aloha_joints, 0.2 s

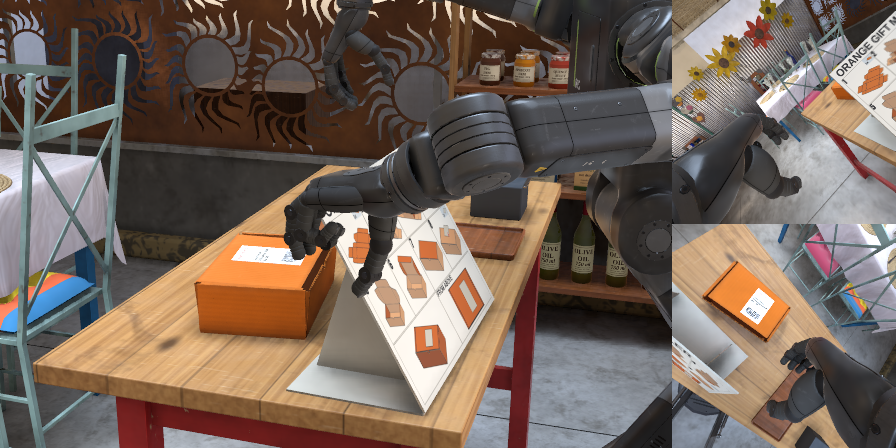R joints 106 27 -89 95 100 -99 76, 410 -73 339, -55 2 -83, 82 -14 -55, 58, tips 15 10 124, 21 84 125, 4 83 125, -13 84 122, -28 86 109. L joints 40 87 -41 65 141 -63 -73, 441 581 263, 28 -20 -94, -77 54 -34, 60, tips 15 -9 124, 24 -84 126, 6 -84 126, -10 -41 66, -22 -39 60. Torso joints 356. Base. Camera 403 1465 574, 4 -96 -29, -100 -4 0
[0.704, 1.511, -0.710, 1.128, 2.468, -1.100, -1.274, 0.62, 0.015, -0.009, 0.124, 0.024, -0.084, 0.126, 0.006, -0.084, 0.126, -0.010, -0.041, 0.066, -0.022, -0.039, 0.060, 1.850, 0.468, -1.549, 1.652, 1.751, -1.733, 1.323, 0.61, 0.015, 0.010, 0.124, 0.021, 0.084, 0.125, 0.004, 0.083, 0.125, -0.013, 0.084, 0.122, -0.028, 0.086, 0.109, 0.356, 0.000, 0.000, 0.000]

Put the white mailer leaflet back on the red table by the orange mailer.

[0.704, 1.511, -0.710, 1.127, 2.467, -1.100, -1.274, 0.62, 0.015, -0.009, 0.124, 0.024, -0.084, 0.126, 0.006, -0.084, 0.126, -0.010, -0.041, 0.065, -0.021, -0.040, 0.059, 1.856, 0.612, -1.531, 1.723, 1.751, -1.763, 1.239, 0.61, 0.015, 0.010, 0.124, 0.021, 0.083, 0.125, 0.004, 0.083, 0.125, -0.013, 0.084, 0.122, -0.028, 0.086, 0.109, 0.356, 0.000, 0.000, 0.000]
